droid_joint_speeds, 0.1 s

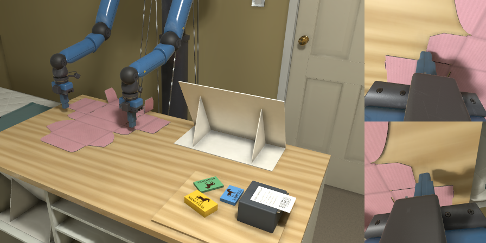R joints -1 24 58 0 -82 1, 572 -206 40, 0 0 -100, 1 -100 0, 0. L joints -2 23 60 0 -83 2, 567 204 41, 0 0 -100, 1 -100 0, 0. Torso joints 797. Base. Camera 1669 1103 737, -78 -45 -44, -51 86 0

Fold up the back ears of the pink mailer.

[0.00, 0.05, -0.10, 0.00, 0.04, 0.00, 1.00, 0.00, 0.04, -0.08, 0.00, 0.03, 0.00, 1.00, 0.000, 0.000, 0.000, 0.00]
